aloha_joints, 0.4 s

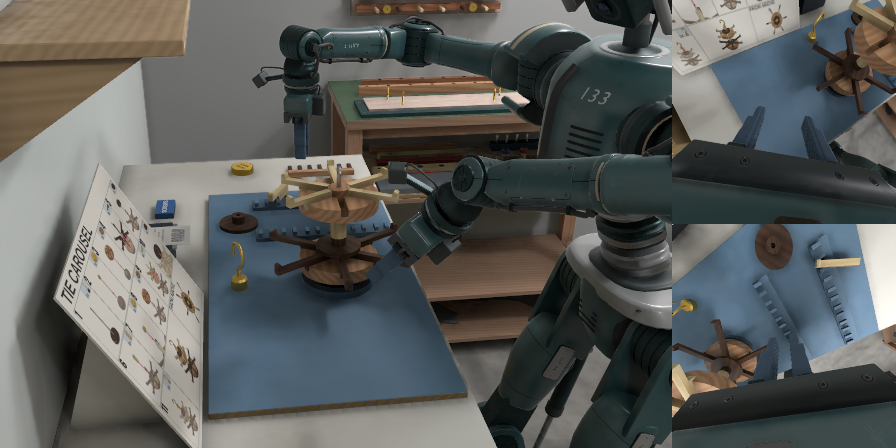R joints 87 64 -79 94 -91 98 52, 471 -371 191, 0 0 -100, -38 -92 0, 17. L joints 120 53 -125 127 -103 36 33, 446 113 196, 43 -47 -78, -74 -67 -1, 52. Torso joints 445. Base. Camera 759 1068 756, -22 -87 -44, -97 24 1
[2.088, 0.922, -2.175, 2.218, -1.802, 0.631, 0.573, 0.48, 1.513, 1.120, -1.371, 1.634, -1.583, 1.718, 0.900, 0.15, 0.445, 0.000, 0.000, 0.000]

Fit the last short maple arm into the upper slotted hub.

[2.088, 0.922, -2.175, 2.218, -1.802, 0.632, 0.574, 0.48, 1.468, 1.156, -1.380, 1.564, -1.615, 1.663, 0.479, 0.15, 0.445, 0.000, 0.000, 0.000]
